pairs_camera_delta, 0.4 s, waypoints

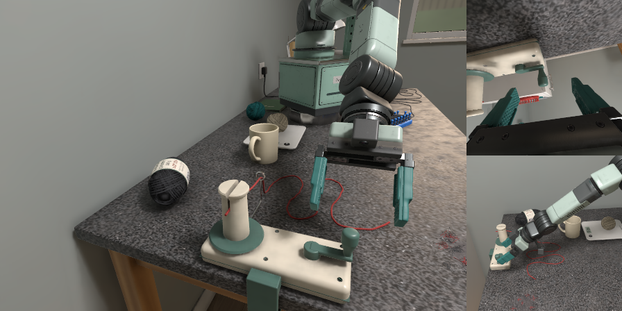R 165 69 352, -30 86 -41, 91 12 -40, 94. Camera 1069, -5 -91 -41

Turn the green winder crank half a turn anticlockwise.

position x=-14 y=+39 z=-16 rotation rx=-1.0 ry=-1.0 rz=+0.1
